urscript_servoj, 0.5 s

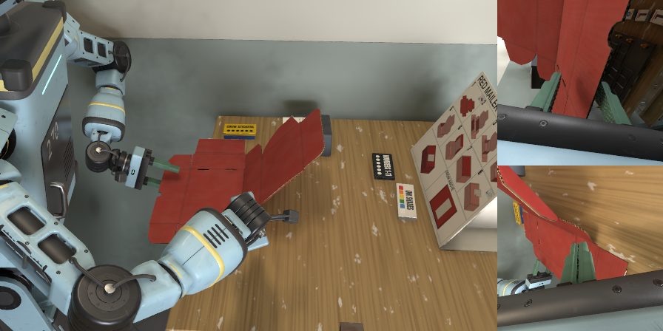R joints 65 42 -72 93 96 -51 25, 481 -95 112, 11 70 -70, 24 -71 -67, 0. L joints 45 57 -119 123 -57 -82 28, 284 243 5, 94 -10 -33, -33 4 -94, 54. Torso joints 518. Base. Camera 412 -1010 917, 6 82 -58, 100 -8 -1
servoj([1.1300, 0.7263, -1.2487, 1.6296, 1.6727, -0.8904, 0.4438]) # right
rq_move(255) # right
servoj([0.7838, 0.9919, -2.0696, 2.1537, -1.0032, -1.4366, 0.4945]) # left
rq_move(130) # left
set_torso([0.518])
set_base([0.000, 0.000, 0.0000])

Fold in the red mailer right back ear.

servoj([1.1291, 0.7258, -1.2485, 1.6285, 1.6734, -0.8904, 0.4418]) # right
rq_move(243) # right
servoj([0.8189, 1.0039, -2.0619, 2.1765, -0.9608, -1.4118, 0.4773]) # left
rq_move(255) # left
set_base([0.000, 0.000, -0.0001])
